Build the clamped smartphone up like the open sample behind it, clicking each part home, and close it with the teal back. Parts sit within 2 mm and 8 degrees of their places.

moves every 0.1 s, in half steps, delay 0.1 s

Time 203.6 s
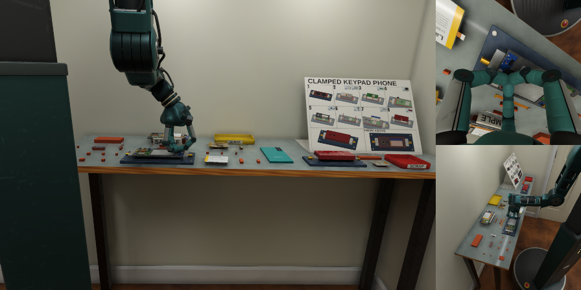C516 R467569464501600501400501497000t500492636i507504636m494503636e456494400

Rt500518485i476486476m524486475
Rt500522480i472484467m529483466
Rt500522481i472484468
Rm529483467
hold
R502508493
R499492498
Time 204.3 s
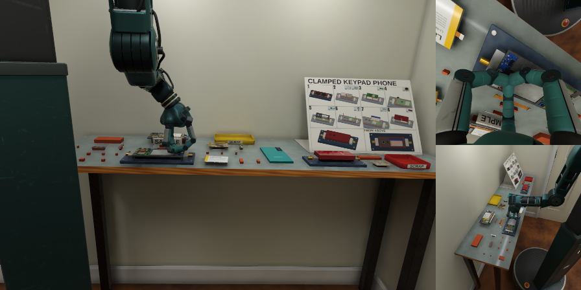C516 R467570464501600501400501497000t500494634i506504635m494503635e456494401

R491478512498496501500i472484467m529483465
R479466531500492500500i472484467m529483466
R467466550500488500500t500511493i481489484m520489483
R461472568500484500500t500484511i508505509m492505509
R454478578500480500500t500462516i533519516m467519515
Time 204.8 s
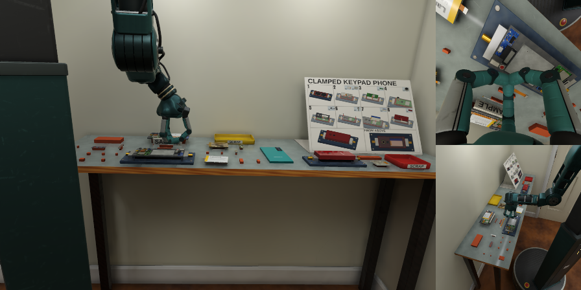C516 R462563472500600500400500490000t500494637i506503637m495503637e455494405

R453478581500480500500t500462514i535520514m463521514
R460478570500482500500t500473506i529517508
R467484557500486500500
R479498535501490502500t500496500
R488508519
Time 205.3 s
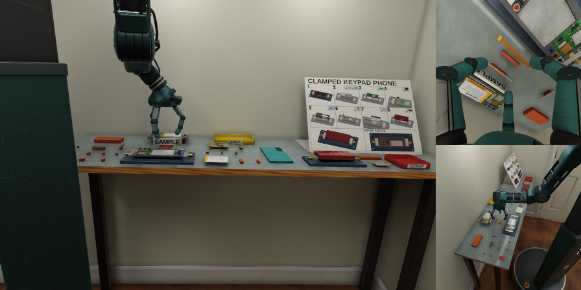C516 R451558490501600500403501475078t500454652i541524652m459524653e449489422

R496510506t500498501
hold
hold
hold
R500512500
R500526500
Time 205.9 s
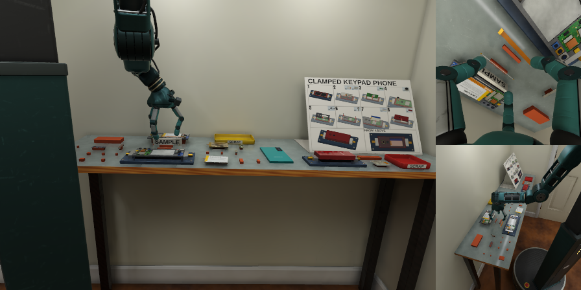C516 R450560492500600500404500473081t500451653i542524652m458524653e449488424

R503536501
R503538501499500498500
R502530499
R500520500
R499518498
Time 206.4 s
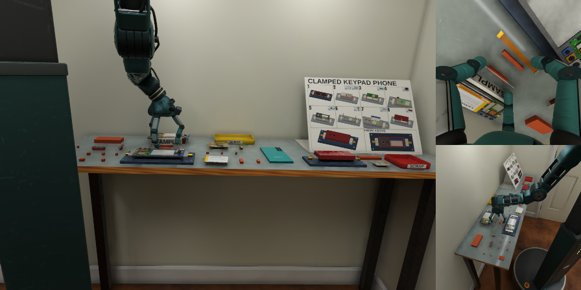C516 R451568492501600499404501473081t500451653i542524652m458524653e448487428

R500516500500498500500
R502510499500494500500
R503504501500490500500
R504502501500484500500
R504500499500480500500
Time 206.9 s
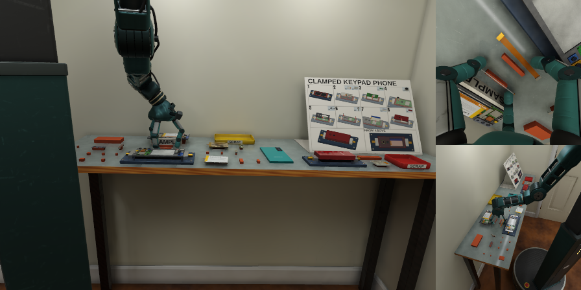C516 R451571492501600500405501469081t500451653i542524652m458524653e448486428

R506500498500478500500
R506498498500474500500
R506498498500472500500
R506500500502472499500
R506502500502474499500
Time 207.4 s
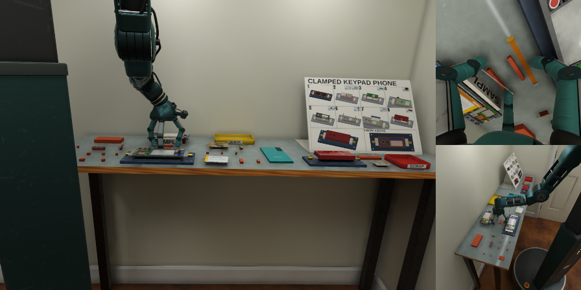C516 R452571491501600499413500451081t500451653i542524652m458524653e450489423

R504502501500478500500
R503500501500482500500
R504500501500484500500
hold
R500498500
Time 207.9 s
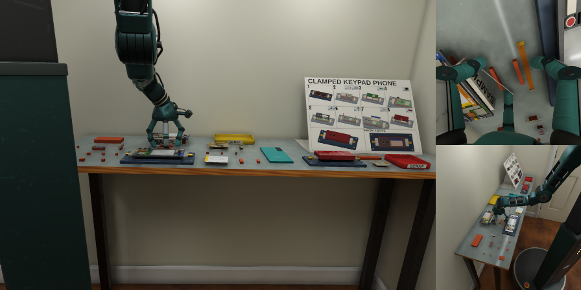C516 R453571491501600500426501433081t500451653i542524652m458524653e451490419

hold
R500500500501502502500
R500502500501504502500
R499500498500504500500
R499500498499504498500
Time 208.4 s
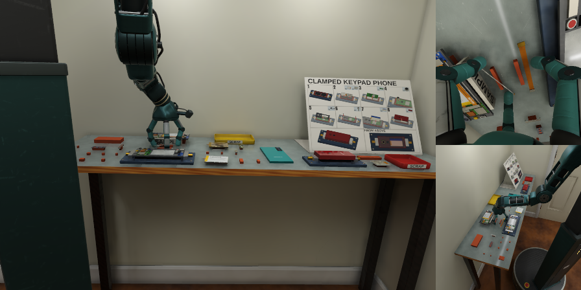C516 R453571492500600500425501433081t500451653i542524652m458524653e451490419

R498500501500504500500
R498500501500504500500
R500498500500504500500
R500490500
R500480500
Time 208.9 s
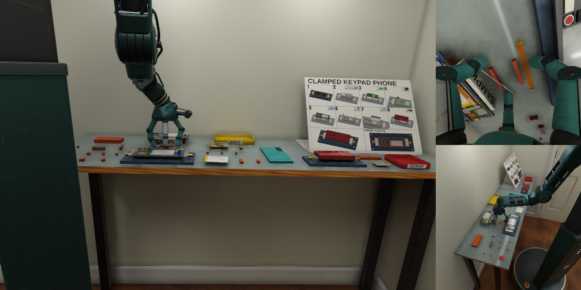C516 R453571491501600500423501436081t500451653i542524652m458524653e451490419

R500474500
R500472500
R499480498
hold
hold
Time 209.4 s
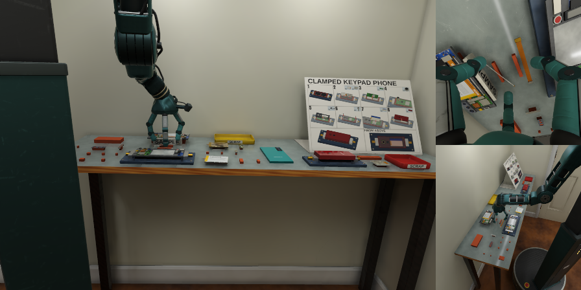C516 R453565491501600500423501436081t500451653i542524652m458524653e451491417

hold
R499494503500498500500t500506498i495497499m505497499
R498488501500496500500t500511492i490494491m510494491
R497484499500494500500t500512488i490494489m510494489
R496486499500492500500t500512486i490494486m510494486
R494492500499488503500t500511491i491495491m509495491
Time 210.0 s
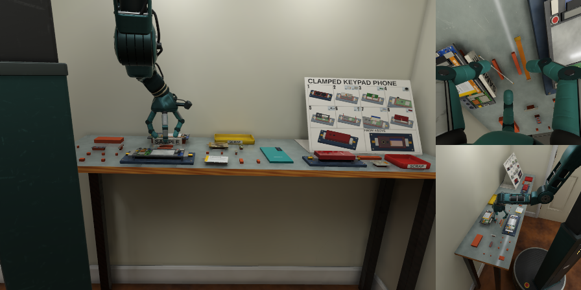C516 R453563491501600500425501434060t500462646i533519645m467519646e452491416

R492496501499482503500i490494495m509495495
R490500502499480503500i491495499m509495499
R487500500499478503500t500502500i490494500m510494500
R487500500501476502500t500503500i489494500m511494500
R487500500501472502500t500505499i495497499m507496499
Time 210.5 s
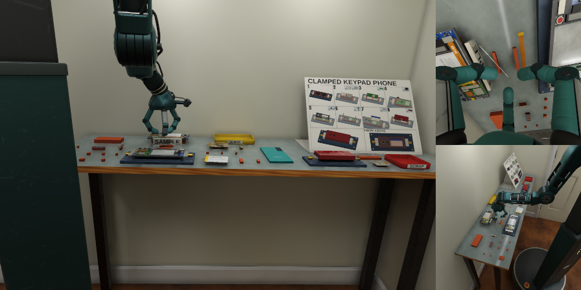C516 R450562492499600499436499423032t500473637i520511637m480512637e452492415

R485500501499470503500t500509499i495497499m505497499
R484500502499472504500t500512500i497498500m503498500
R485500501501472504500t500501499i497498498m504498498
R485502501501472504500t500507494i486492490m514492489
R485502501501472502500t500503500i499500500m501500500
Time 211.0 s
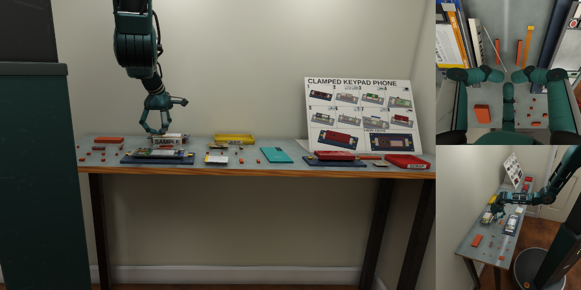C516 R446562492497600499458498409012t500484636i511507636m489507637e453492413

R485500501499474503500t500505498i495497497m505497497
R487500500499476503500t500510495i487493490m512493490
R490500502501480504500t500501502i503502502m496502503
R492500501501482504500
R492500501501484502500
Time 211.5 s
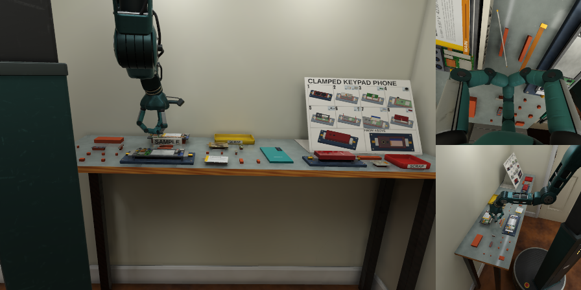C516 R442562492495600498480497402000t500491632i507504634m494504633e453492412

R494504500501488502500
R496508499501494502500
R497510499500496500500
R498510501500496500500
hold
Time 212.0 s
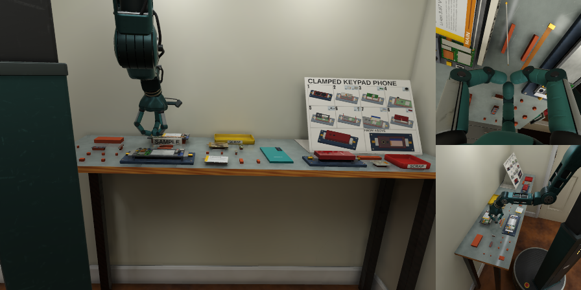C516 R441564492494600498490497401008t500488636i511506636m489506637e453492412

R500502500
hold
hold
R502516499
R502532499498500501500
R502534499
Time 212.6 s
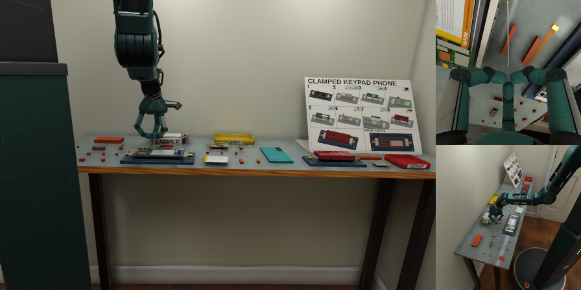C516 R441567492494600498491497400008t500488636i511506636m489506637e453492413

R500528500
R500524500
R500520500
R499512498
hold
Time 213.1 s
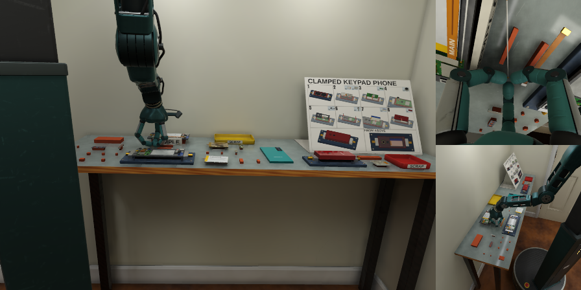C516 R441573492494600497491496400008t500489636i511506636m489506637e453492415

hold
R500502500t500502501i498499501m503498500
Rt500505501i496498501m505497500
Rt500505500i496498500
Rt500505500i495497500m505497500
Rt500502498i498499498m502499498
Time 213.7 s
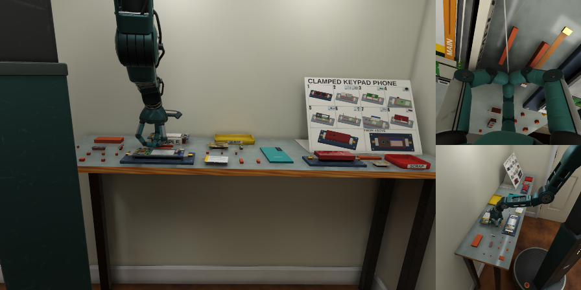C516 R441574492494600497491497400001t500492637i508505637m492504637e453492415

Rt500505496i494497496m506496495
Rt500509493i489494491m511493490
Rt500512491i486492488m515491487
Rt500511492i487493489m515492488
R500498500t500511492
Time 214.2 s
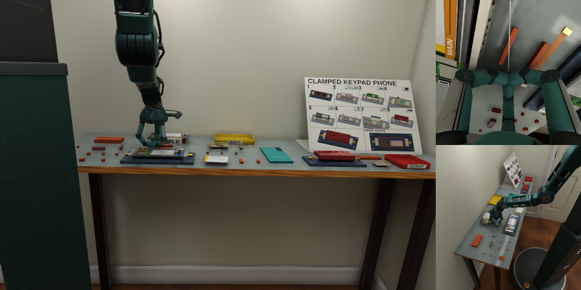C516 R441574492494600497491496400000t500493637i506504637m492504637e453492415

R500484500
R500470500
R501462496
R502462487499504498500
R504474471499510498500t500508494i491495492m509495492
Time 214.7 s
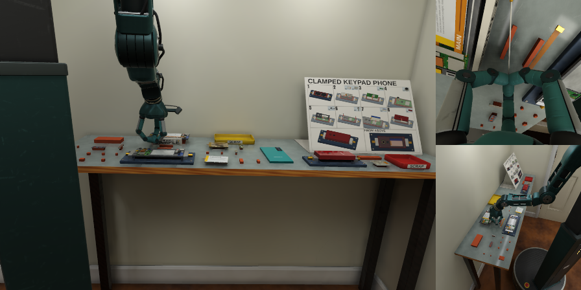C516 R441569492494600497491497400000t500493637i506504637m495503637e453492413

R505486456499514498500
R506492436499520496500t500509494i490494492m510494492
R508492418501526496500t500508494i491494492m509495492
R510494405502530495500t500509494i490494492m510494492
R512494398500532494500t500510493i489493490m511494490
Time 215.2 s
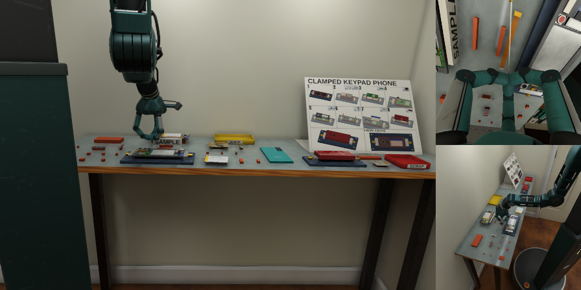C516 R443564478496600498476497403000t500493637i506504637m495503637e455495398

R511492409501530496500t500511492i488493489m512493489
R509496426501526496500i487492488m513493488
R504506452499516498500
R501514474499508498500t500509493i489493490m511494490
R501512491t500508494i491494492m509495492
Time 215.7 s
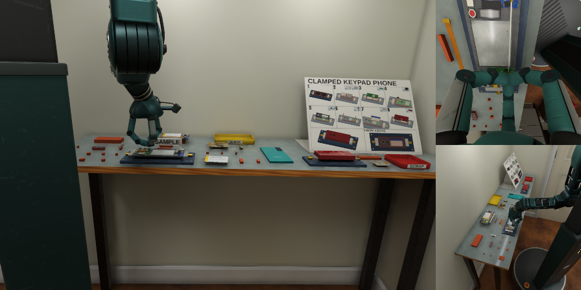C516 R445563456500600500453500412000t500494637i506504637m495503637e461494381

hold
hold
hold
R499510498500498500500
R499520498500496500500
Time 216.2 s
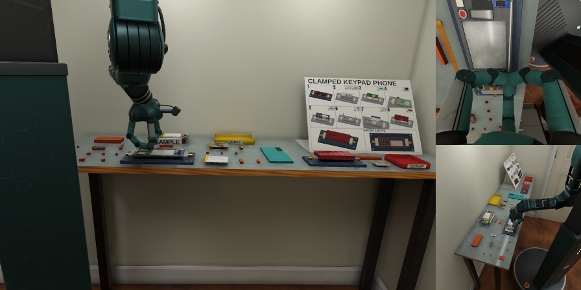C516 R445565455500600500452500412000t500493637i506504637m495503637e461494380

R500518500499496503500
R501512502499498504500
R500506500501498504500
R500502500501498504500
R500500500499500504500
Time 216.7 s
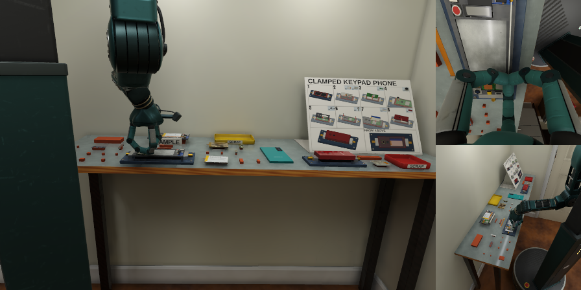C516 R445568455498600500455499411000t500493637i506504637m495503637e461494380

R500500500499500504500
R500500500499500504500
R502502499499500504500
R502502499499500504500
R500502500499500504500
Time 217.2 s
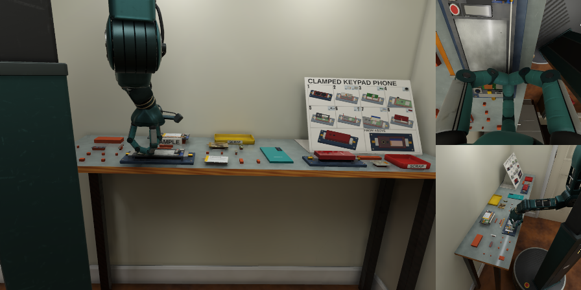C516 R445569455494600499455497411000t500493637i506504637m495503637e461494379

R500500500499500504500
R500500500501500504500
R500500500501500504500
R500502500499500504500
R500502500499500504500
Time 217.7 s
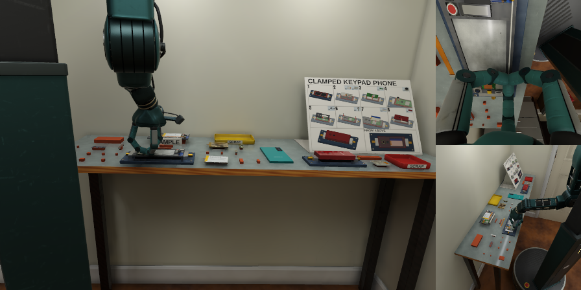C516 R445569455490599500455495411000t500493637i506504637m495503637e461494378

R501500502499500504500
R502500499500500506500
hold
R500502500499500504500
R500502500499500504500
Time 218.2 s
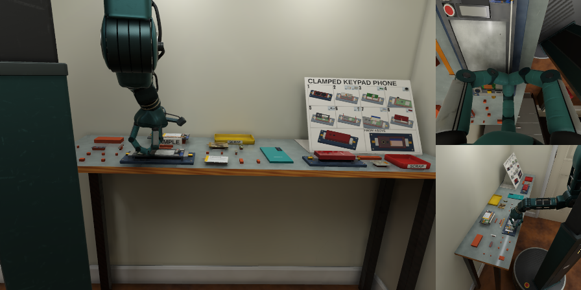C516 R445569455486599499455493411000t500493637i506504637m495503637e460494377

R500502500499500504500
R500502500499500504500
R500500500499500504500
R500500500500500506500
R502502499
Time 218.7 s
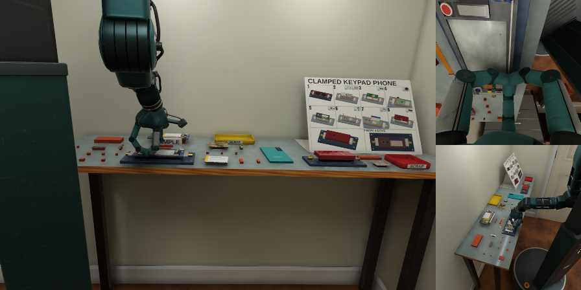C516 R445569455482598499455491411000t500493637i506504637m495503637e459494377

R502502499499500504500
R500502500499500504500
R500502500500500506500
hold
R500502500499500504500i490494492m510494491
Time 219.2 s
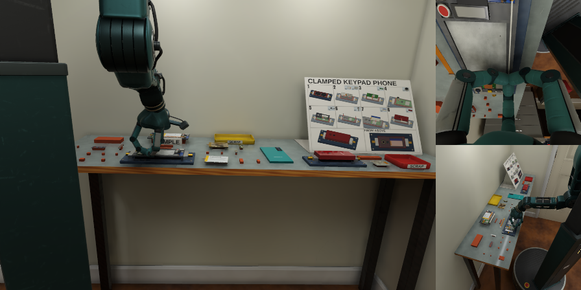C516 R445569455478597499456489411000t500493637i506504637m495503637e459494377

R500502500499500504500t500510493i489493491m511494490
R500502500499500504500t500510492i488493490m512493489
Rt500511491i487492489m513493488
Rt500508494i490494492m510494491
Rt500503498i496498497m504498497
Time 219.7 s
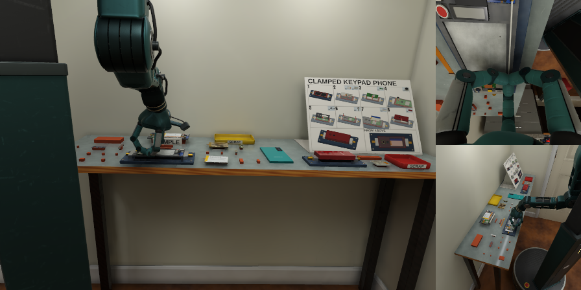C516 R445569455475597499456488411000t500494637i507504637m495503637e458494377

Rt500499500i501500500m499500500
Rt500498500m499501500
Rt500497500i502501500m498501500
Rt500497500i502501500m498501500
Rt500493500i505503500m495503500
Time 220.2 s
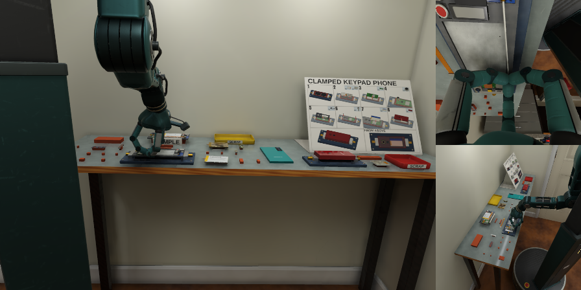C516 R445569455475597499456487411000t500492637i508505636m493504637e458494377

Rt500490500i507504500m493504500
Rt500490500i507504500
Rt500492501i506503501
Ri503502501
R500498500t500498501i499500500
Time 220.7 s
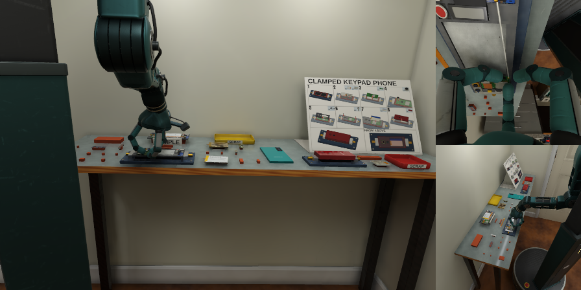C516 R445570455474597499456487411019t500481636i516509636m486508637e458494377

R500494500t500500501i498499500
R500490500t500502500
R500486500t500504500
hold
hold
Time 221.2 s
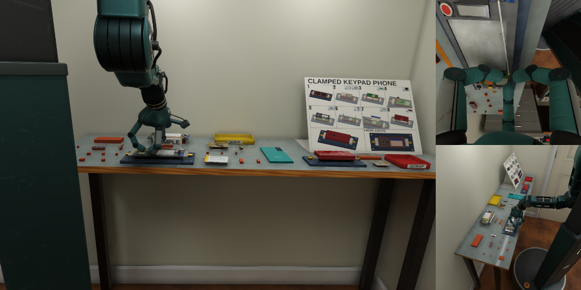C516 R445567455474597499456487411017t500482637i514508636m486508637e458494376

hold
hold
R503490503501504502500t500501499i498499499m502499499
R506482504501508502500t500505497i494496496m507496496
R509486507503516501500t500502499i498499499m502499499
R513494512503522503500t500505497i494496496m506496496
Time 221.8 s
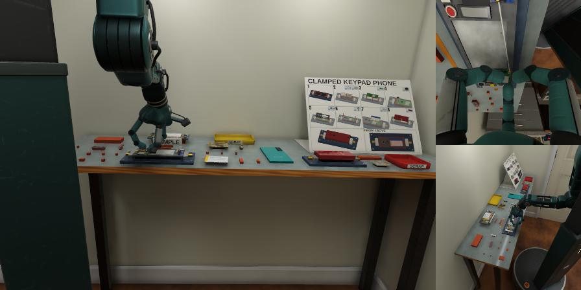C516 R445565456474596500454487412012t500485636i512507635m488507636e458494376

R514500516504526505500t500499502i502501502m497502502
R518502519505530507500
R518502521503532508500m496502503
R518500519503532508500
R520500518503532508500
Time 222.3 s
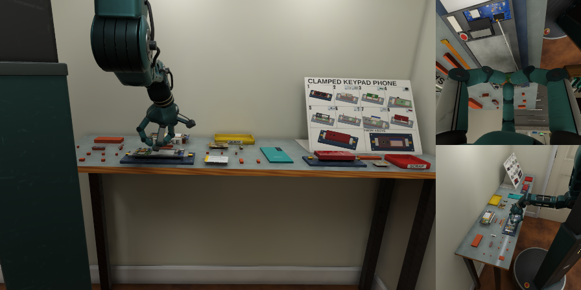C516 R449565460470595510434487426011t500486636i512507636m488507636e457494377

R520500518503532509500
R520500520502532510500
R518502519502530510500
R514502516502526510500
R511502513501520508500
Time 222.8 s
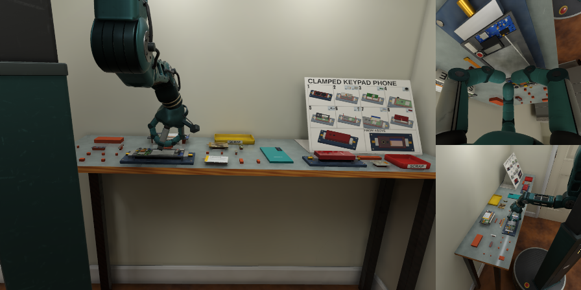C516 R454565466466592522417482448012t500486637i512507636m488507637e456494380

R507508508501514504500
R504514505501508502500
R503512501
hold
hold
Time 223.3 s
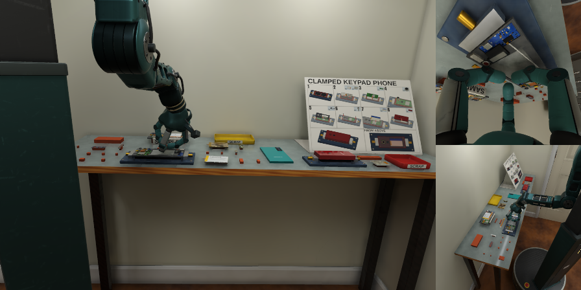C516 R456567468465590526412478457012t500486637i512507636m488507637e456494382

hold
R496500495500492494500t500496500i504502501m496502500
R492498490500484483500
R488496485499472475500i503502500
R485496482499464468500
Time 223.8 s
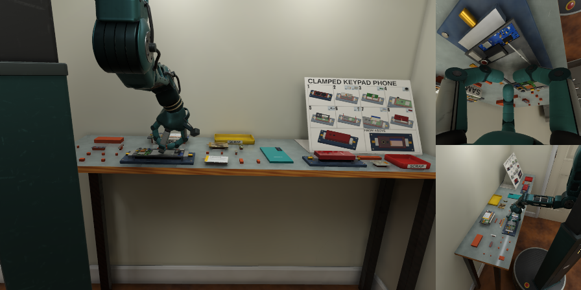C516 R456567467469592524414483452017t500483637i515508637m485508636e456494381

R484498480495456463500
R483496476492452460500
R482496475490450461500
R480498475487450464500
R484498480485456469500
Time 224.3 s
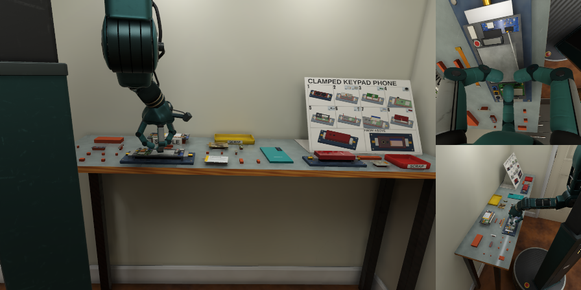C516 R452566460497599510442506419020t500482637i516509636m484509637e460494378

R488498483487464475500
R491508488490476484500
R495516493495486491500
hold
R500504500
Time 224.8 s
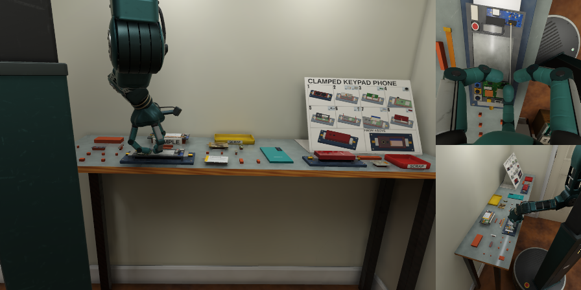C516 R450568456513599502465507407020t500482637i516509636m484509637e462494380

hold
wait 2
R501502502
R501504502
hold
R500502500
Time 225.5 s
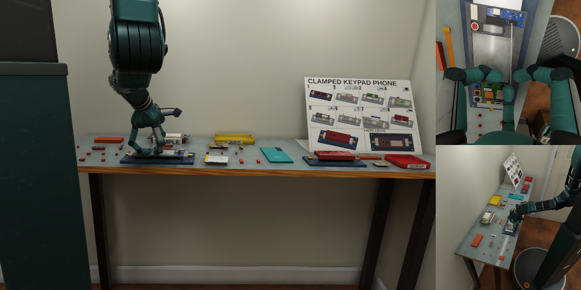C516 R450569457513599502465507407020t500482637i516509636m484509637e461494381

hold
hold
hold
hold
R499500503
hold
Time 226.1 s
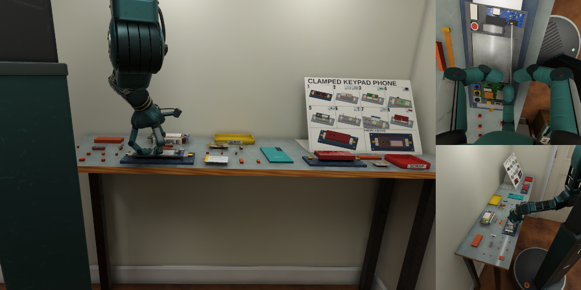C516 R450569457513599502465507407020t500482637i516509636m484509636e461494381

R499500504
hold
R499500504
hold
R499498503
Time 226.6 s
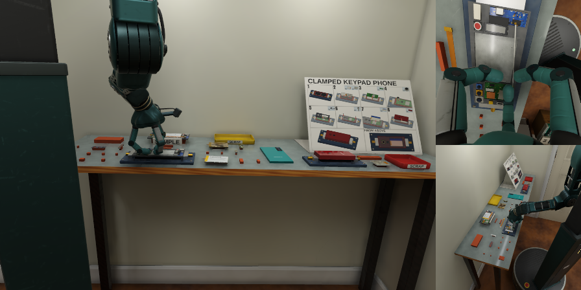C516 R450569458513599502465507407020t500482637i516509636m484509636e461494381

R499496503
R499494503
R501494502
R500492500498500501500t500502500i498499500m502499500
R497492499498500505500t500504498i497498498m504498498
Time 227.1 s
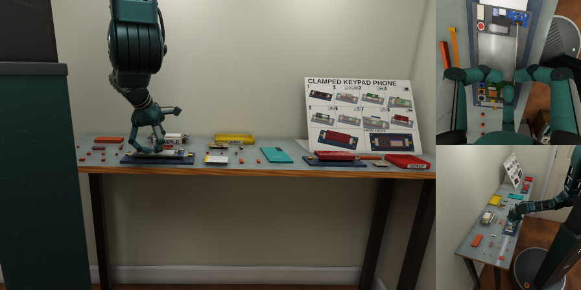C516 R449568458513599502465506407020t500482637i516509636m484509636e461494382

R495494498500500511500t500502500i498499500m502499500
R493496494498500513500t500503498i497498498m504498498
R492494495498500513500t500499501i500500501m500500501
R492496496498500511500
R495498498498500511500
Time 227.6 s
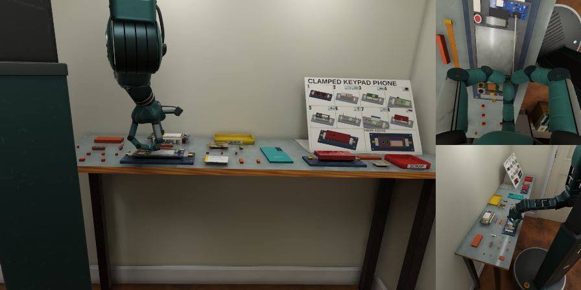C516 R447566457503600501464502407013t500485636i513507635m487507636e461494380

R495500498498500511500
R494502496498500511500
R492504496497500510500
R494504496499500509500
R495504498499500509500
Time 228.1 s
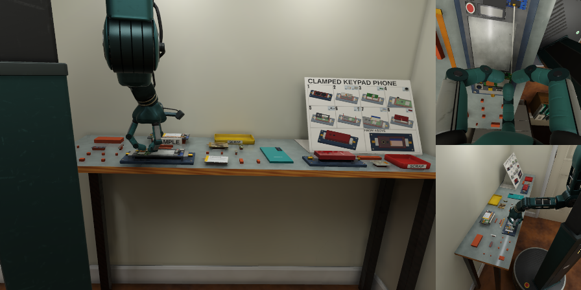C516 R445566456493600498464496407015t500484637i513508636m487508636e460494379

R494502496499500509500
hold
hold
hold
R503502501501500496500t500497500i503501500m497502500
